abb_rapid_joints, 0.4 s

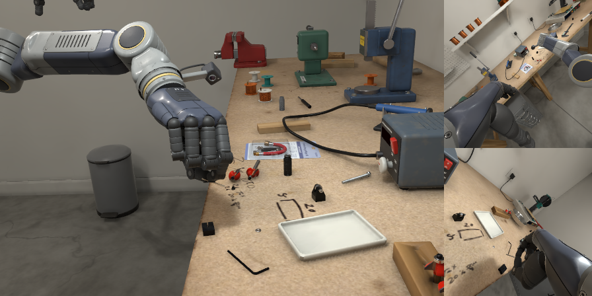R joints 6 50 66 64 89 50 -133, 408 -665 62, -20 -33 -92, -4 -94 35, 0, tips 18 40 106, 20 52 108, 6 44 68, -10 42 60, -21 40 54. L joints -5 62 -28 88 48 -99 -2, 485 -80 282, -3 -9 -100, -51 86 -6, 96, tips 15 12 123, 21 -106 124, 4 -106 125, -13 -107 122, -28 -104 102. Torso joints 681. Camera 106 -1069 298, 59 73 -35, 76 -65 -7
T_ROB_R: MoveAbsJ [6.1,50.4,66.4,64.3,88.8,49.9,-133.3], vmax, fine, tool0;
T_ROB_R: g_MoveTo 0.0;
T_ROB_R: Set_thumb [17.7,39.9,106.2];
T_ROB_R: Set_index [19.6,51.8,107.9];
T_ROB_R: Set_middle [6.4,43.5,68.1];
T_ROB_R: Set_ring [-9.6,41.6,59.6];
T_ROB_R: Set_little [-21.4,40.3,54.0];
T_ROB_L: MoveAbsJ [-5.2,61.9,-28.3,87.7,47.5,-99.0,-2.1], vmax, fine, tool0;
T_ROB_L: g_MoveTo 96.0;
T_ROB_L: Set_thumb [15.0,12.0,123.1];
T_ROB_L: Set_index [21.1,-105.6,124.2];
T_ROB_L: Set_middle [4.0,-106.2,125.3];
T_ROB_L: Set_ring [-12.6,-106.9,121.5];
T_ROB_L: Set_little [-28.1,-104.4,102.2];
Set_torso [680.6];

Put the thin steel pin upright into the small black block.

T_ROB_R: MoveAbsJ [5.8,49.1,65.8,65.4,88.6,46.7,-149.3], vmax, fine, tool0;
T_ROB_R: Set_thumb [17.9,42.4,105.1];
T_ROB_R: Set_index [20.0,48.9,106.0];
T_ROB_R: Set_middle [6.4,43.5,68.2];
T_ROB_R: Set_ring [-9.7,41.0,59.1];
T_ROB_R: Set_little [-21.1,40.8,53.9];
